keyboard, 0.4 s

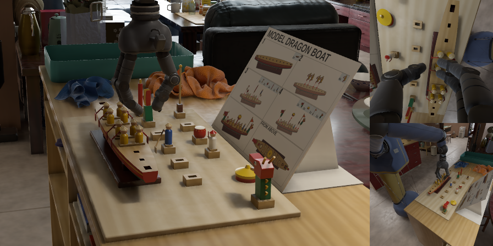R -73 369 1203, 2 100 -2, -93 1 -38, 24, tips 0 -24 176, 15 22 178, -15 23 178. Camera 525, 1 32 95, 100 -2 0

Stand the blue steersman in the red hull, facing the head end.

> d11 f1 w17 i1 e35 l1
